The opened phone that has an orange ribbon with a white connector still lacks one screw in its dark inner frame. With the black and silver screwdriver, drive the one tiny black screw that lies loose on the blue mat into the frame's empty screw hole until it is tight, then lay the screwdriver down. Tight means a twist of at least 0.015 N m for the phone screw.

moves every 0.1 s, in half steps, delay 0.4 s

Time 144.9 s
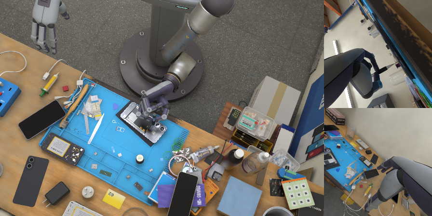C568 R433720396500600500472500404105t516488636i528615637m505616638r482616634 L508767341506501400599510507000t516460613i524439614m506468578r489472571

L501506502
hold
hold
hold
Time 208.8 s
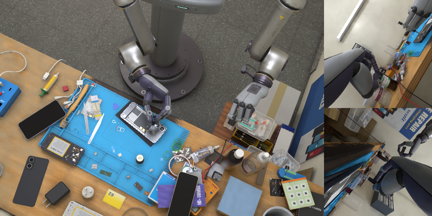C568 R509769346488508401599507488005t515539637i523561638m505561637r488559634 L578760339486570430564561547000t516458612i524444613m505468581r489472572

Rt507533485r499497499 Lt500502501i500498501m500501495r500501496
Lt500503501m500500498r500500499
Li500498501m500499503r500500502
Lt501499500i500501500m500499506r500499505
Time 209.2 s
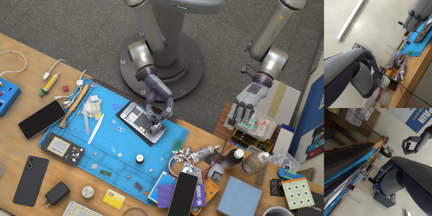C568 R509769345472507404596507472005t515539637i523561637m506561637r488559633 L578760339486570430564560547000t516456611i523446611m506468584r489472574

R499514503504502498500 Lt502494497i500505497r500500505
Lt502490495i499508494m500500501r500500501
R500516504501502497500 Lt501492496i499506496m500501496r500500496
R500516504501506497500 Lt501498499i500502499m500501495r500500495
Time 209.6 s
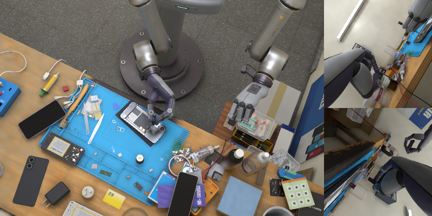C568 R509769345468507406595507469005t516539637i523561637m506561637r488559634 L578760339486570430564560547000t516458612i524444613m505468581r489472571

R503516501504520498500 Lt500502501i500498501m500501495r500501496
R506516499504532498500 Lm500500498r500500499
R507516501504526500500 Lt500502500m500499503r500500503
R502516504504512500500 Lt501500500m500499506r500499505
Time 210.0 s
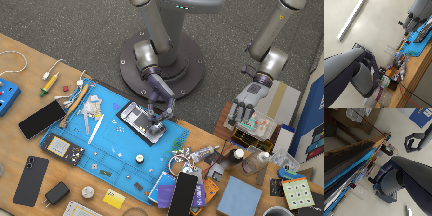C568 R509769345467507406594506467005t515539637i523561637m506561637r488559634 L578760339486570430564561547000t516456611i523446612m506468584r489472574

Lt501495497i500504497m500499506r500500505
Lt502491495i500508494m500500501r500500501
Lt501492496i499507495m500501496r500500496
R499516503503504501500 Lt501498499i500502499m500501495r500500495
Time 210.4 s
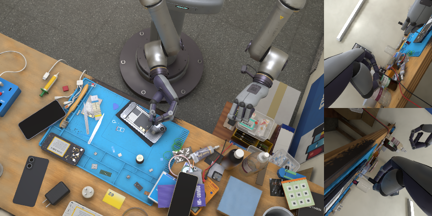C568 R509769345453507412588504453005t515539637i523561637m505561637r487559634 L578760339486570430564560547000t516457612i524444613m506468580r489472571

R498516501503508501500 Lt500502501i500498502m500501495r500501496
R500516500504514498500t508533485r500496498 Lm500500498r500500499
R502516499504520498500 Li500498501m500499503r500500503
R503516501503516501500 Li500500499m500499506r500499505
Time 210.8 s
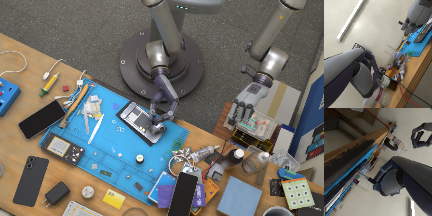C568 R509769345451508413587505451005t515539637i523561637m505561637r487559634 L578760339486570430564560547000t516456611i523446611m506467585r489472575

Lt501495498i500504497m500499506r500500505
Lt502491495i500508494m500500501r500500501
R499516503504500498500 Lm500500497r500500497
Lt501496498i500504498m500501495r500500495
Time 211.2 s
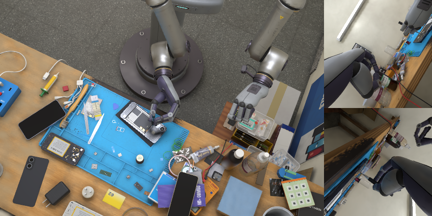C568 R509769345443508419582504443005t515539637i523561637m505561637r488559634 L578760339486570430564560547000t516458612i524444613m506468580r489472571

Lt501500500i500500501m500501495r500501496
R500518504504502503500 Lt500503501i500498502m500501496
R502518504504504505500 Li500498501m500500501r500500501
R503518501504512503500 Lm500499505r500499504
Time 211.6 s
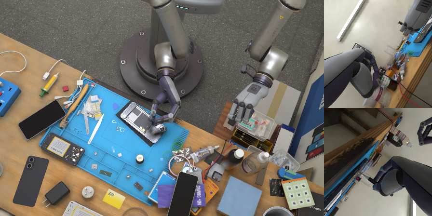C568 R509769345440508420580505440005t515539637i523561637m505561637r488559633 L578760339486570430564560547000t516456611i523446611m505468584r489472574

R502516499503520501500t509534485r499497499 Lt501497499i500502498m500499507r500499506
R503516501503518501500 Lt501493496i499506495m500499504r500500503
Lt501491495i499508494m500500499r500500499
Lt501495497i500504497m500501495r500500495
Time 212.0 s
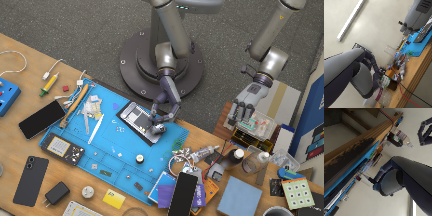C568 R509769345439507421579506440005t515539637i523561637m505561637r488559633 L578760339486570430564561547000t516458612i523445613m505469579r489472571

Lt501500500i500500501m500501495
Lt500502501i500498502m500501495r500501497
R499518503504502500500 Lt500502501i500498501m500500501r500500501
R499520503504504500500 Lm500499505r500500504
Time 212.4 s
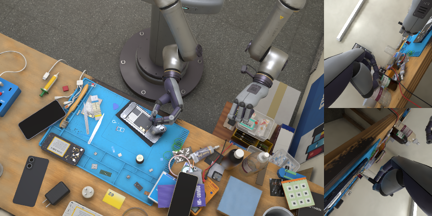C568 R509769345431506428572507431005t516539637i523561637m505561636r488559633 L578760339486570430564560547000t516456611i523446611m505467585r489472575

R500522500504512500500 Lt501500500m500499507r500499506
R502522499503522501500 Lt501495497i500504497m500499505
R501520502504518500500 Lt502491495i500508495m500499500r500499500
Rt506536482i498481491m500492496r500496498 Lm500500496r500500496
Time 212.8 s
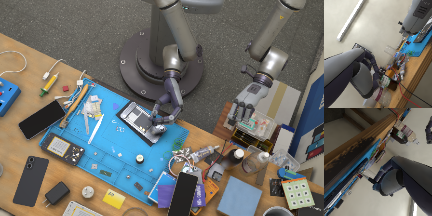C568 R509769345431506428572507431005t516539637i523561637m506560636r488559633 L578760339486570430564561547000t516458612i523444613m506469580r489472571

Lt501495498i500504498m500501495r500500495
Lt501500500i500499500m500501495r500501496
R499520503 Lt500502501i500498501m500501495r500501497
R498518501502506499500 Li500498501m500500501r500500501
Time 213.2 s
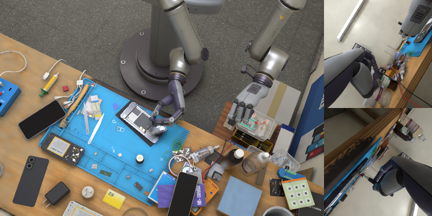C568 R510769344424506436564507424005t515539637i523561637m505560636r488559633 L578760339486570430564561547000t517456611i523445612m506468586r489471576

R498516501501512497500 Lm500499505r500500504
R502516499502522499500 Lt501498499i500502499m500499507r500500506
R503516496502530499500 Lt501493496i499506496m500499504r500500503
R502516499502524499500t510536483m500491496 Lt501491495i499508494m500500499r500500499
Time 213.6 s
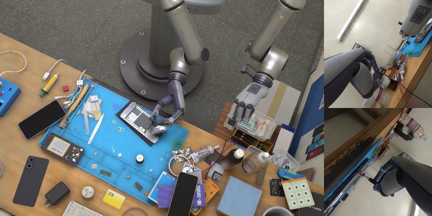C568 R509769344423506437563508423005t513539636i523561637m505561636r488559633 L578760339486570430564561547000t517457612i523445612m506468580r489472571

Lt501495497i500504497m500501495r500500495
Lt501500500i500500501m500501495
Lt500502501i500498502m500501495r500500496
Lt500502501i500498501m500500501r500500501
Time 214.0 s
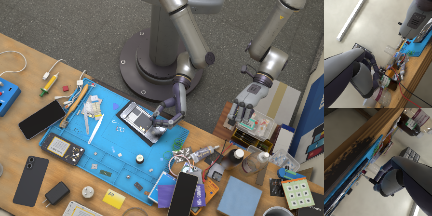C568 R509769344414506449551506414005t513539636i523561637m506561637r487559633 L578760339486570430564560547000t517456611i523446612m505467585r489472576

R499514503504502498500 Lm500499504r500500504
R498512501502504499500 Lt501500499i500500499m500499507r500499506
R500510500502506499500 Lt501495497i500504497m500499505
R500508500501510497500t511536483 Lt502491495i500508494m500500501r500500501
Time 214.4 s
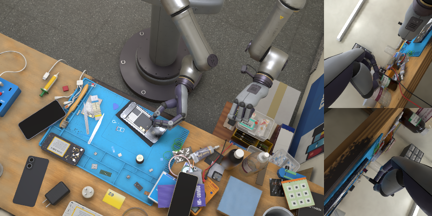C568 R509769344412506453547506412005t513539636i523561637m505561637r487559633 L578760339486570430564560547000t516457612i523445613m506468580r489472571

R501506497500518500500 Li499507496m500501495r500500495
R502508495500528500500 Lt501497499i500502499
R503508496502524499500 Lt500501501i500498502m500501495r500501496
Lt500502501m500500498r500500499
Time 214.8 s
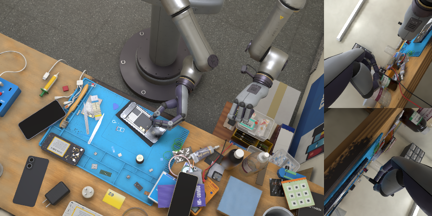C568 R509769344411507455545506411005t513539636i523561637m505561637r487559633 L578760339486570430564560547000t517457611i523445612m506467586r489471576

Lm500499503r500500502
Lt501500499i500500499m500499506r500500505
Lt501495497i500504496r500500505
R500504500 Lt501491495i499508494m500500501r500500501
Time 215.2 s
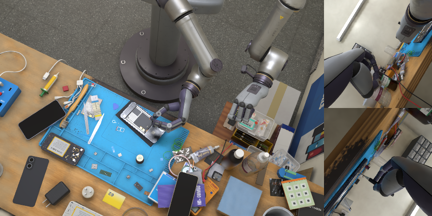C568 R509769344405507470530506405005t514539636i523561637m506561637r487559633 L578760339486570430564560547000t516456611i523446612m506468581r489472571

R500500500 Lt501493497i499507496m500500496r500500496
R500496500500498500500 Lt501498499i500502499m500501495r500500495
R500494500500496500500 Lt500502501i500498502m500501495r500501496
R499492503500484500500 Li500497501m500500498r500500499
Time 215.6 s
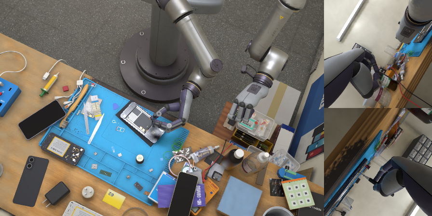C568 R509769344405507471530506405005t514539636i523561637m505561637r488559633 L578760339486570430564560547000t517457611i523445612m505468585r489472575

R498494505500470500500t509535483i498479490m500491495r500498499 Lm500499503r500500503
R495494509500458500500 Lt501500500i500500499m500499506r500499505
R492498511500452500500 Lt501495497i499505497m500499506r500499505
R490500512502448499500 Lt502491495i500508495m500500501r500500501
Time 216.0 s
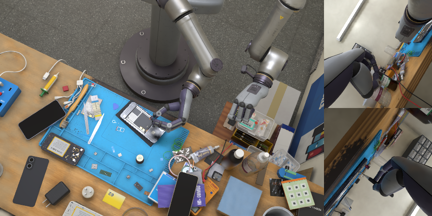C568 R509768344405507469531507405005t516539636i523562637m506560637r488558633 L578760339486570430564560547000t516457611i523446612m505468581r489472571

R491502509503446501500 Lt501492496m500501496r500500496
R491502509503446501500 Lt501497499i500502499m500501495
R490504507503446501500 Lt500502501i500498502m500501495r500501496
R489502505502444499500 Lm500500498r500500499
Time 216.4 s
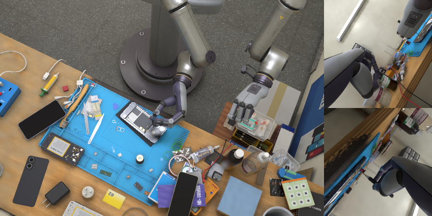C568 R509767344418507443557506418005t516540636i523562638m505560637r488558633 L578760339486570430564561547000t517457611i523445612m506467585r489471575

R491502504500446500500 Lm500499503r500500502
R490504503500450500500 Lt501499499i500500499m500499506r500499505
R492504502499458498500 Lt501495497i500504496r500500505
R493502499499472498500 Lt502491495i500507494m500500501r500500501
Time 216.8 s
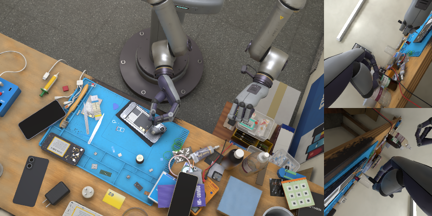C568 R509767345448508415585508448005t517540636i523562638m506560637r488558633 L578760339486570430564561547000t516456611i523446612m505468581r489472571

R497502499500488500500t507534484i498477490m500490495r500499500 Lt501493497i499506496m500500496r500500496
Lt501498499i500502499m500501495r500500495
Lt500502501i500498502m500501495r500501496
R499500498 Lt500503501m500500498r500500499
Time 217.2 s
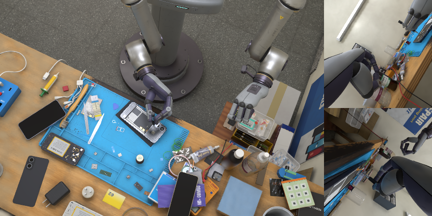C568 R509768346481509402598507482005t517540636i523562638m505560637r488558633 L578760339486570430564561547000t516457611i523445612m505468585r489471575

Lm500499503r500500503
Lt501499499i500501499m500499506r500499506
R500500500501500502500 Lt501494497i499505496
R499500498502500504500 Lt502491495i500508494m500500501r500500501
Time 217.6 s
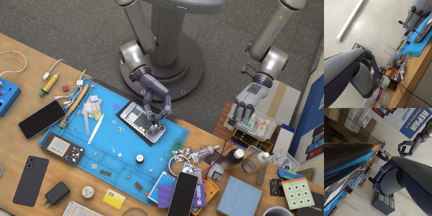C568 R509768346486509401599507487005t516540636i523562638m505560637r488558633 L578760339486570430564560547000t516457611i523445612m506468580r489472571

R497498499503500505500 Lt501493497i499506496m500501496r500500496
R497498499504500505500 Lt501497499i500502499m500501495
Lt500502501i500498502m500501495r500501496
Li500498501m500500498r500500499
